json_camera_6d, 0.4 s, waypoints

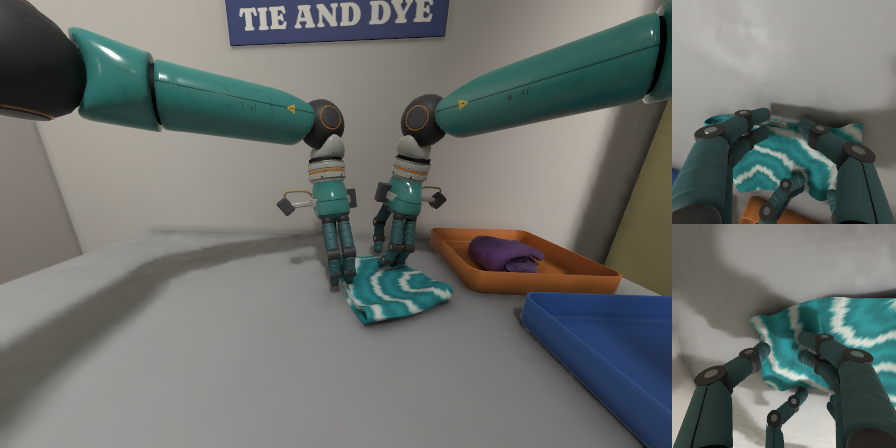R 92 54 434, -19 90 40, 21 44 -87, 30, tips 0 -24 146, 12 23 147, -12 23 147. L 4 78 373, 12 99 10, -17 -8 98, 30, tips 0 24 145, 12 -23 147, -12 -23 147. Base. Head 6 17. Camera 208, 0 -96 -29
{"right": {"position": [0.092, 0.054, 0.434], "rotation": [0.960, 0.079, 0.270, 0.210, 0.437, -0.874], "gripper": 0.030, "thumb": [0.000, -0.024, 0.146], "index": [0.012, 0.023, 0.147], "middle": [-0.012, 0.023, 0.147]}, "left": {"position": [0.004, 0.078, 0.373], "rotation": [-0.979, 0.131, -0.155, -0.167, -0.084, 0.982], "gripper": 0.030, "thumb": [0.000, 0.024, 0.145], "index": [0.012, -0.023, 0.147], "middle": [-0.012, -0.023, 0.147]}, "base": [0.000, 0.000, 0.000], "head": [0.102, 0.298]}

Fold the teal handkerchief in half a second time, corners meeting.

{"right": {"position": [0.091, 0.060, 0.436], "rotation": [0.960, 0.079, 0.270, 0.211, 0.437, -0.874], "gripper": 0.030, "thumb": [0.000, -0.024, 0.145], "index": [0.012, 0.023, 0.147], "middle": [-0.012, 0.023, 0.147]}, "left": {"position": [0.004, 0.082, 0.374], "rotation": [-0.979, 0.131, -0.155, -0.167, -0.084, 0.982], "gripper": 0.030, "thumb": [0.000, 0.025, 0.145], "index": [0.012, -0.023, 0.147], "middle": [-0.012, -0.023, 0.147]}, "base": [0.000, 0.000, 0.000], "head": [0.102, 0.298]}
